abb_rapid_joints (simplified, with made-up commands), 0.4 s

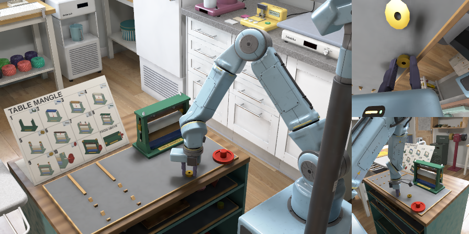R joints 2 43 35 123 -60 35 -71, 444 173 33, 0 0 -100, -72 -69 0, 26. Torso joints 545. Base. Camera -486 949 1005, 68 -51 -52, -61 -79 -2
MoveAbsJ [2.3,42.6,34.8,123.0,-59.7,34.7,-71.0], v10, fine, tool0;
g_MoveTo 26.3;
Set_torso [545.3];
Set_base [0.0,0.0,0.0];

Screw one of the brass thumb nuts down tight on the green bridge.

MoveAbsJ [7.8,40.3,42.7,115.2,-53.8,47.6,-88.7], v200, fine, tool0;
g_MoveTo 1.0;
Set_base [0.0,-0.1,0.0];
